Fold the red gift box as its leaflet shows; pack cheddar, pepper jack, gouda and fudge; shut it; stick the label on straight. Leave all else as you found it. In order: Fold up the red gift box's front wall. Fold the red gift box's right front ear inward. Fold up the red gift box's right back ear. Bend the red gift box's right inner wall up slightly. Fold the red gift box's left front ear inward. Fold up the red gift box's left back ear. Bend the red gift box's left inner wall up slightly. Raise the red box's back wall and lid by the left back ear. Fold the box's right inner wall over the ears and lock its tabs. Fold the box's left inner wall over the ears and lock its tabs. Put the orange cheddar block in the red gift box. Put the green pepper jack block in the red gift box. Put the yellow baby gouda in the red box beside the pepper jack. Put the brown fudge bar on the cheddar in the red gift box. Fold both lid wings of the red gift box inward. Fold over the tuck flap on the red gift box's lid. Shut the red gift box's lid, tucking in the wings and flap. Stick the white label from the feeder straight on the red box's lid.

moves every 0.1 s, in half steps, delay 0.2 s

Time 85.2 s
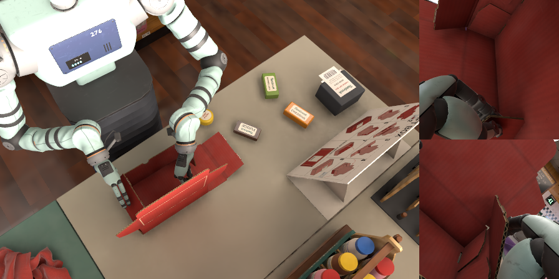C563 R441759335523591465546458422081t512473594i516597599m503600599e351754378 L491768348533592478536509593000t510466603i518458605m505457604e510741446

R518510501515470514500i502498501m500499500e502480447
R516512499518474519500t500502501e515484450
R514512499521478525500t500503501i502496502m500498501e526486452
R512512500519478527500t500503502i502496503m500498502
R508510499517476525500m501497502
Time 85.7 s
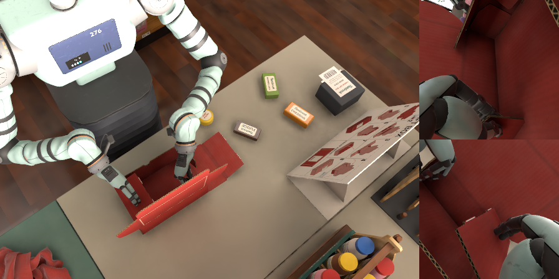C563 R445760336521596481570472434081t513478596i515595600m503597600e350749364 L491768348533592478536509593000t510466603i518458605m505457604e510741446

R504504497519480527500i501497502m501495503
R500496498522484528500t500503502i501496502m501493503
R497492496521482527500t500505502i500495502m500492503
R495492495519480525500t500506502i500500499m500496501
R495494495511488516500t500507503i500495502m500492503 L502518500
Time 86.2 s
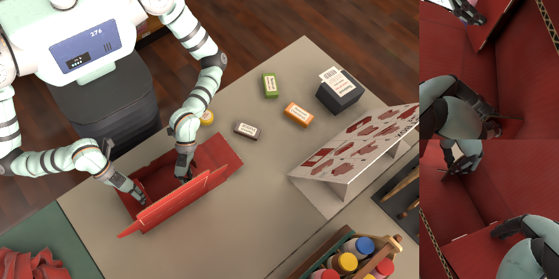C563 R446761337499600500584500446081t513481598i517591603m503598601e358745353 L491768348533592478536509593000t510466603i518459605m505457604e510741446

Rt499503502i500501500m500497501
Rt500495499i500509496m500501500
Rm499501499
Rm499501499
Rm499501499
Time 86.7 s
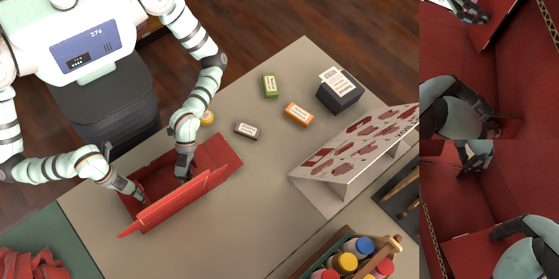C563 R445760336488599507588514455081t513487601i517589604m504597602e362742348 L491768348533592478536509593000t510466603i518458605m505457604e510741446

R500498500500500500500 L500498500500500500500
hold
L500502498
hold
hold
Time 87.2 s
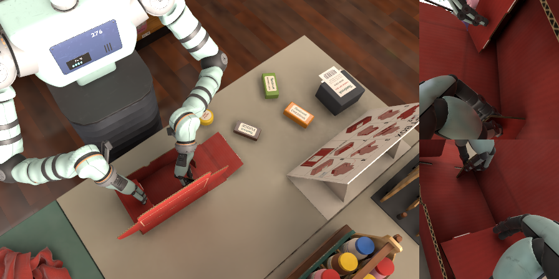C563 R445760336488599507588514455081t513481599i517597600m504598600e362742347 L491767348533592478536509593000t511466604i518458605m505457604e510741446

R498502500m499499501
R498504500502502502500
L500504500
hold
Rm500498501
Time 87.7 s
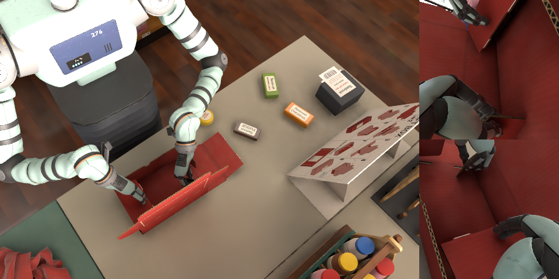C563 R445760336488599508588514455081t513481599i517597600m503599600e361742348 L491767348533592478536509593000t511466604i518458605m505457604e510741446

hold
R498500500500498502500t500504501i500497502m500496502
R499498494501490506500t500506502i500495503m500494503
R498496488502482510500i500494503
R497496484501472508500t500502501i500494503m500494503
R499496484500466502500i500495503m500494503
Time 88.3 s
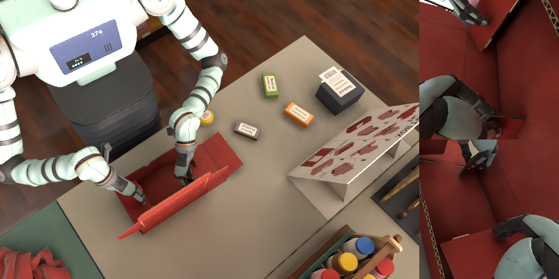C563 R444760335485599507590517459081t513485600i517594602m503597602e362741346 L491767348533592478536509593000t511466604i518458605m505457604e510741446

R501496484500466500500t500500501i500496502m500494503
R501498486500466500500t500501501i500496502m500495502
R503502485502464498500t500504502i500495501m500495501
R504504487502464498500t500505502i500495500m500495500e506496497
R504506487499464496500t500505502i500495500m500495500e508500499
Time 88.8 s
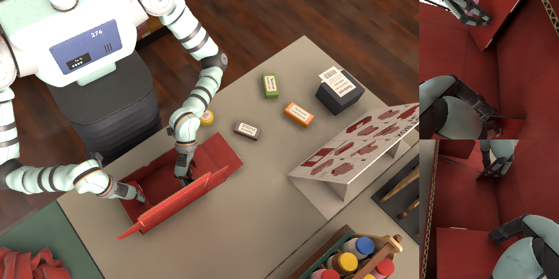C563 R445760331482598502598519490081t513486602i517587605m504589605e362737341 L491767348533592478536509593000t511466604i518458605m505457604e510741446

R504508489499464496500i500495500m500495500e507498497
R504510489501466496500t500503501i500495500m500494500e511496494
R506510489501466496500t500506501i500495500m500494500e513496495
R506512491501464496500t500507500i500495500m500494500e516498497
R507512493503464493500i500495500m499494500
